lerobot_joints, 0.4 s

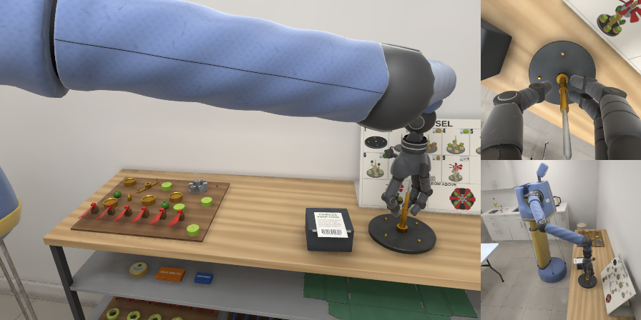R joints 68 52 -72 49 -81 -11 125, 844 -714 92, 0 0 -100, 75 -66 1, 30, tips 0 -27 176, 15 26 178, -15 25 178. Torso joints 903. Base. Camera -92 -703 638, 80 43 -41, 45 -89 -5
{"j1.pos": 67.7, "j2.pos": 51.9, "j3.pos": -71.6, "j4.pos": 48.9, "j5.pos": -80.8, "j6.pos": -11.0, "j7.pos": 125.4, "grip.pos": 20, "thumb_x.pos": 0.0, "thumb_y.pos": -27.0, "thumb_z.pos": 176.5, "index_x.pos": 15.2, "index_y.pos": 25.9, "index_z.pos": 178.1, "middle_x.pos": -15.2, "middle_y.pos": 25.4, "middle_z.pos": 177.8, "t1.pos": 902.9, "forward.pos": 0.0, "left.pos": 0.0, "turn_left.pos": 0.0}

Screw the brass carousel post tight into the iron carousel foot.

{"j1.pos": 71.1, "j2.pos": 52.9, "j3.pos": -79.8, "j4.pos": 50.2, "j5.pos": -78.2, "j6.pos": -6.2, "j7.pos": 81.9, "grip.pos": 20, "thumb_x.pos": 0.0, "thumb_y.pos": -27.1, "thumb_z.pos": 176.4, "index_x.pos": 15.2, "index_y.pos": 25.8, "index_z.pos": 178.3, "middle_x.pos": -15.2, "middle_y.pos": 25.6, "middle_z.pos": 177.7, "t1.pos": 902.5, "forward.pos": -0.1, "left.pos": 0.0, "turn_left.pos": 0.0}
